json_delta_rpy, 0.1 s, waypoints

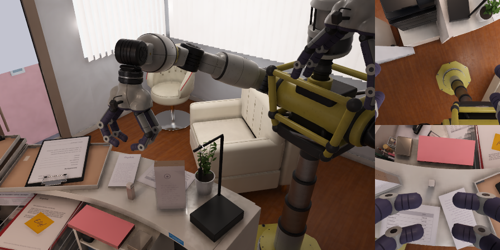R 929 -141 204, 21 15 -97, 62 -79 1, 48, tips 29 -37 211, 29 37 210, -29 37 210, -29 -37 210. L 440 288 486, 14 0 -99, 0 -100 0, 202, tips 29 117 235, 29 -117 235, -29 -117 235, -29 117 235. Camera 1199 720 835, -44 -73 -53, -85 53 -2

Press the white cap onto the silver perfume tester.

{"right": {"position": {"x": -7.7, "y": -6.0, "z": 7.4}, "rotation": {"roll": 0.5, "pitch": 0.5, "yaw": 0.0}, "grip": 0.23, "thumb": {"thumb_x": 0.0, "thumb_y": 0.8, "thumb_z": 0.2}, "index": {"index_x": 0.0, "index_y": -1.0, "index_z": 0.0}, "middle": {"middle_x": 0.0, "middle_y": 0.3, "middle_z": 0.0}, "ring": {"ring_x": 0.0, "ring_y": 0.9, "ring_z": 0.0}}, "left": {"position": {"x": 0.0, "y": 0.7, "z": -0.1}, "rotation": {"roll": 0.1, "pitch": 0.4, "yaw": -0.2}}}
